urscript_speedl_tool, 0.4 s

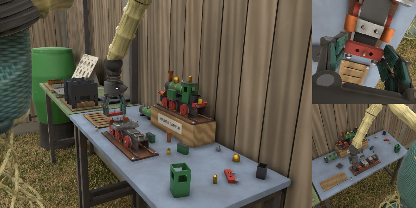R -190 373 1247, 1 100 0, -86 0 -51, 72. Base. Camera 484, 0 26 97, 100 -2 0

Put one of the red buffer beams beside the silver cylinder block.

speedl(in_tool([0.002, -0.001, 0.019, -0.01, -0.02, 0.02]), a=5)
rq_move(116)
set_base([0.000, 0.000, 0.000])
